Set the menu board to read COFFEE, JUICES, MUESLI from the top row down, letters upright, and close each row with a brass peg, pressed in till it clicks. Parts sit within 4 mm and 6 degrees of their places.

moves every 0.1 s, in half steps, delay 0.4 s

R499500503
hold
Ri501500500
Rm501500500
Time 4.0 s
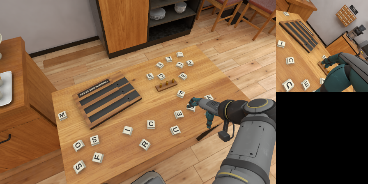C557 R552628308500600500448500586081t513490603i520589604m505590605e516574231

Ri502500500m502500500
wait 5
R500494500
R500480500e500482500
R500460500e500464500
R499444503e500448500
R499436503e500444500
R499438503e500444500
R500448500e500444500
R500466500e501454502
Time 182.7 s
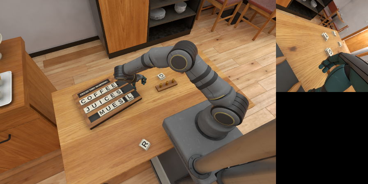C557 R501686385512599488572500570051t513507605i520571605m506571605e534591347

R598498595504472505500
R598498595504472505500
R600498596504472505500
R598498597504470505500
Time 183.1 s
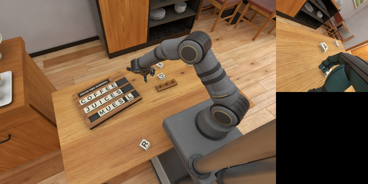C557 R516686401511599492559500581051t513507605i520571605m506571605e543584350

R600500596502470506500
R598500597502470508500
R600500596502470508500
R600498596502470508500
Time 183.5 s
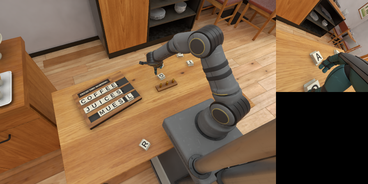C557 R532685417509599495545500589051t513507605i520571605m506571605e551581353

R599498594502470506500
R598498597502470506500
R598500597502470506500
R598500597502470508500
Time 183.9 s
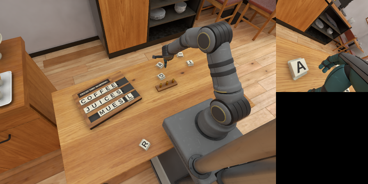C557 R548686432506600498530500596051t513507605i520571605m506571605e560581358

R596500595502472508500
R581498581502476508500
R564498561502482506500
R537498536
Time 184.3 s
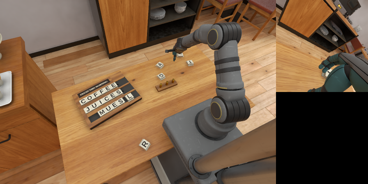C557 R563686448504600498513501599051t513507605i520571605m506571605e572585365

hold
hold
R500500500
hold
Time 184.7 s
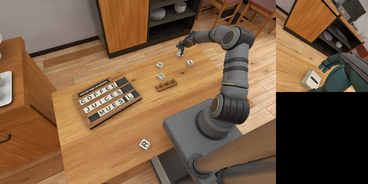C557 R575686460500600499500501600051t513507605i520571605m506571605e592594371

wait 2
R499516503
R499534503500498500500
R497546503
R499544503t500503500i500498500m500497500
